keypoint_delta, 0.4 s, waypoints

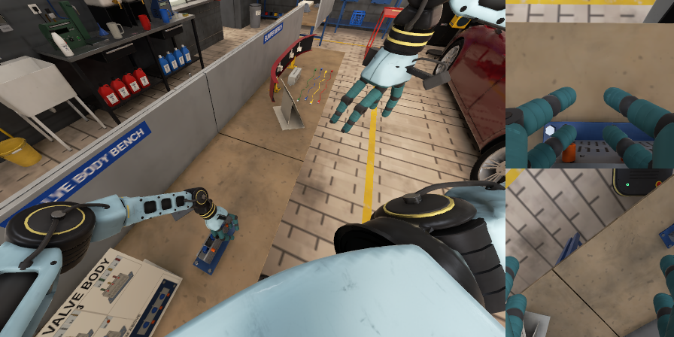R 258 240 345, 0 100 0, -90 0 -45, 112, tips 19 -66 131, 19 66 131, -19 66 131, -19 -66 131. L -88 682 210, 46 86 -22, -43 0 -90, 22, tips 19 19 131, 19 -19 131, -19 -19 131, -19 19 131. Base. Camera 796, 0 79 61, 100 0 0

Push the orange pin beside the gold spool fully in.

R499500500500499500500500500 L511480490483500469513500531t500522500i500478500m500475499r500521500 B500500500
